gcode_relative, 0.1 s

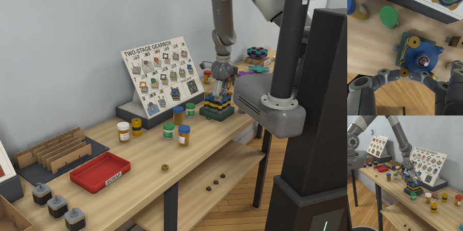R 500 20 110, 8 -8 -99, 70 -70 11, 17, tips 0 -23 158, 30 117 164, 0 17 160, -30 117 164. Base. Camera -662 644 647, 85 -29 -44, -32 -95 1

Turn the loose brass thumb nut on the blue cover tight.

G91 G1 X-0.3 Y0.0 Z-0.4 A0.0 B0.0 C-9.5 S1.9
M100 (middle) 0.0 -1.9 -0.6
M100 (ring) 0.0 -1.7 1.4
